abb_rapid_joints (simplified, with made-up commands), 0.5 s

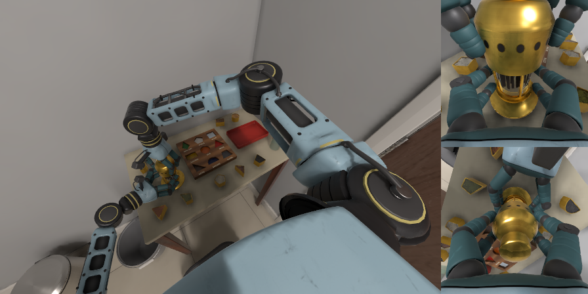R joints 97 18 -105 88 97 -77 32, 478 -31 121, 0 0 -100, 81 59 0, 57, tips 19 -35 131, 19 38 132, -19 37 132, -19 -36 132. L joints 4 13 -22 96 79 -50 20, 475 -25 48, 34 -90 -27, -94 -35 0, 56, tips 19 36 131, 19 -36 131, -19 -40 131, -19 39 131. Torso joints 691. Base. Head -33 50. Camera 118 -41 586, 53 -35 -77, -54 -84 0
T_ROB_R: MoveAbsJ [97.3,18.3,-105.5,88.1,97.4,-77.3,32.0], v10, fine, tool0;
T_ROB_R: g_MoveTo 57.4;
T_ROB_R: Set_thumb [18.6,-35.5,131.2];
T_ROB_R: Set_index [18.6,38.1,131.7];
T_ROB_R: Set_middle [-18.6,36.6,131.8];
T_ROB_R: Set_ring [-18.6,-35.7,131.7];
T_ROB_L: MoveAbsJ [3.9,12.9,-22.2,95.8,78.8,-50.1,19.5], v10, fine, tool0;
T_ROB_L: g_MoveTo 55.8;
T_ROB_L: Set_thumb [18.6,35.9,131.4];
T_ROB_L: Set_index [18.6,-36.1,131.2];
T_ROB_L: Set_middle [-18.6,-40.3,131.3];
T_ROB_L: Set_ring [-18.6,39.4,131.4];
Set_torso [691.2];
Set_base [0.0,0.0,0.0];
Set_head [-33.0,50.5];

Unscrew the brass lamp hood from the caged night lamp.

T_ROB_R: MoveAbsJ [97.4,18.3,-105.5,88.2,97.4,-77.3,32.1], v10, fine, tool0;
T_ROB_R: g_MoveTo 38.2;
T_ROB_R: Set_thumb [18.6,-5.6,122.0];
T_ROB_R: Set_index [18.6,-6.9,114.5];
T_ROB_R: Set_middle [-18.6,-8.2,114.3];
T_ROB_R: Set_ring [-18.6,7.2,115.1];
T_ROB_L: MoveAbsJ [3.9,12.9,-22.2,95.9,78.8,-50.1,19.5], v10, fine, tool0;
T_ROB_L: g_MoveTo 28.9;
T_ROB_L: Set_thumb [18.5,8.0,122.7];
T_ROB_L: Set_index [18.6,5.5,115.8];
T_ROB_L: Set_middle [-18.6,6.3,115.0];
T_ROB_L: Set_ring [-18.6,-6.8,115.2];
Set_base [-0.1,-0.2,0.0];
